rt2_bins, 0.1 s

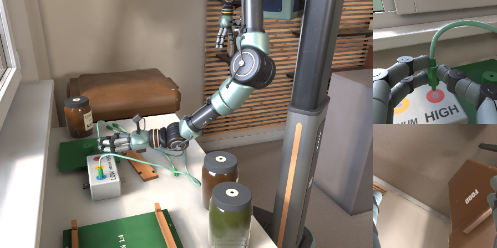R 428 -366 255, 0 0 -100, 0 100 0, 126, tips 0 -75 146, 12 74 147, -12 74 147. L 357 591 116, 80 59 -6, 58 -80 -13, 6, tips 0 10 142, 12 -13 144, -12 -14 145. Base. Camera -359 1209 604, 50 -76 -42, -84 -55 1

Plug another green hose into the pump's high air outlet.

0 128 128 128 128 128 128 0 128 128 128 128 128 128 128 128 128 131 130 123 128 128 128 255 128 128 128 128 128 128 128 128 128 128 128 128
